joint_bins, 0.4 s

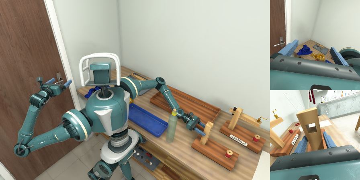R joints -37 72 -120 100 35 -26 69, -493 -397 978, -99 4 -16, 4 100 0, 54. L joints 55 45 2 143 -83 67 25, 303 103 1326, 41 -91 -7, -91 -41 6, 110. Torso joints 418. Base. Camera -627 519 1944, 51 -61 -61, -78 -63 -1

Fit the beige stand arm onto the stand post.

131 133 127 134 130 125 125 138 128 128 128 128 128 128 128 255 128 128 128 128
